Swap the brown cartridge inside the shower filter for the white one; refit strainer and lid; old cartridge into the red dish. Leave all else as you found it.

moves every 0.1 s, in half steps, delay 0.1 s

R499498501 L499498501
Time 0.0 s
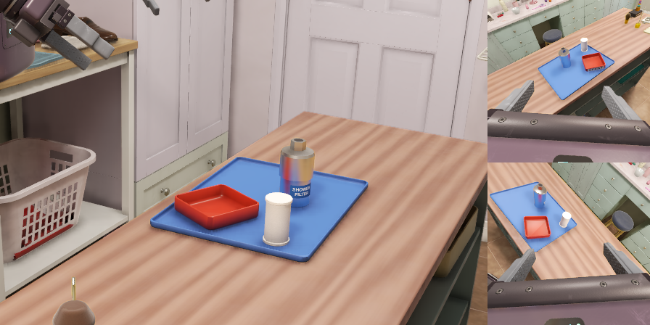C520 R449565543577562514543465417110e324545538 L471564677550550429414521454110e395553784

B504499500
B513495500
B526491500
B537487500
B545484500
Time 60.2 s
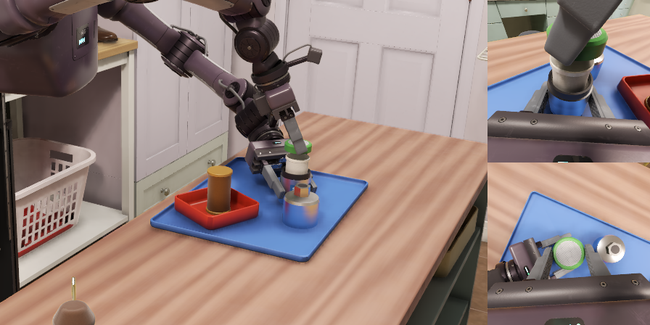C520 R532617603542590504508500400051e463530543 L533638600538539416409500458058e468600723

hold
hold
R497506503
R497514503e507506507
R497518500e507506507
R499514499
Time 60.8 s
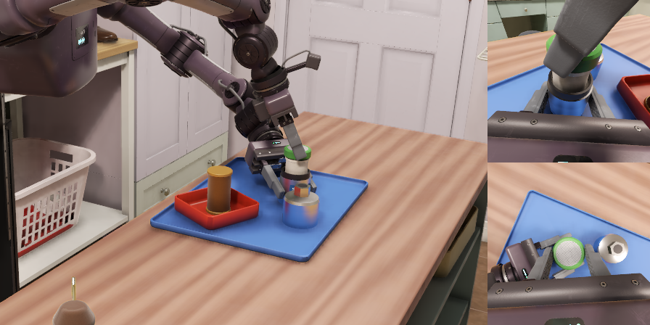C520 R532620603542591503508500400051e464531543 L533638600538539416409500458058e468601723

R499508501
hold
hold
hold
R497500500500500500519
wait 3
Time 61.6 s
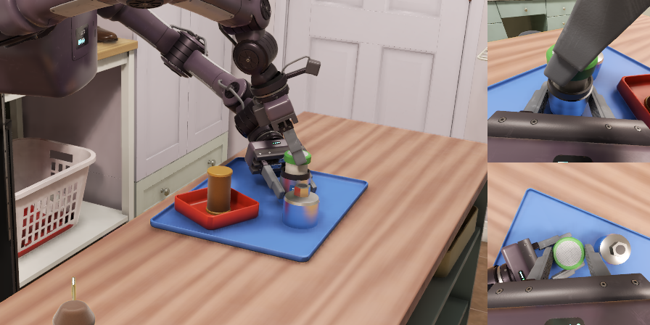C520 R532621603543590503508500400051e464531543 L533638600539539416409500458058e468601723

hold
hold
R497492500500496503500
R496486501498488504500
R496476501494480505478
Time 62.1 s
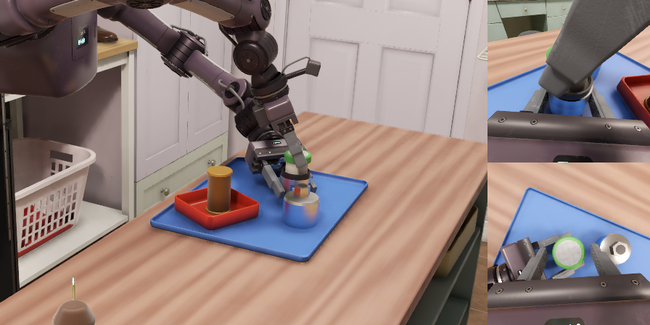C520 R532621603541591504511500401070e464531543 L533638600538539416409500458058e468601723

R496468501494472508500
R497468497492468509500
R496474490491466511500
R497480481492466512500
R497486473492466512500
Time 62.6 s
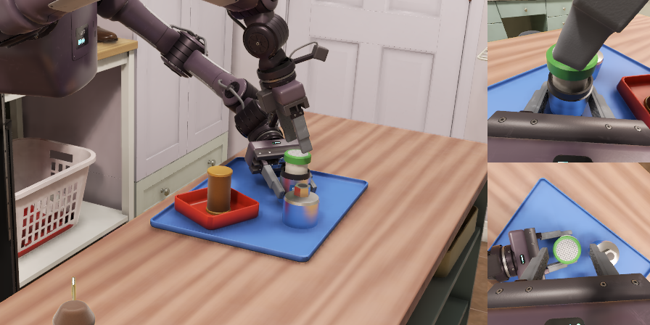C520 R532614602531595508538495408051e462526543 L533638600538539416409500458058e468601723

R498492467491466511500
R499496466491466511500
R499496466491464511500e502488514
R499498466491464511500e503486516
R499502466491466511500
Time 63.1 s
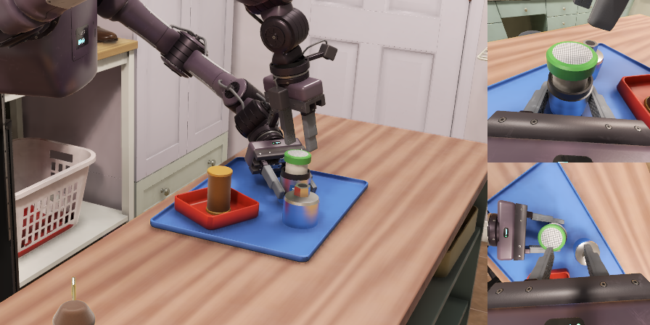C520 R532612593518598508567494426048e461523544 L533638600538539416409500458058e468601723

R499506466491466511500
R499512469491466511500
R499514472491466511500e520518520
R497518473491468511500
R497520479492470509500
